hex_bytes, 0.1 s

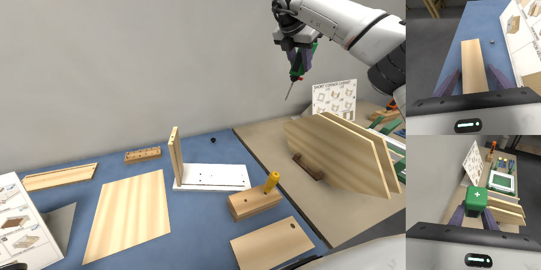R 377 126 571, 63 70 33, 46 0 -89, 42. L -515 550 -93, -59 71 -39, -55 0 84, 88. Base. Camera 567, 0 64 77, 100 0 0

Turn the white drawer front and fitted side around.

800800800800800800C088258017B98008008004FC800800800
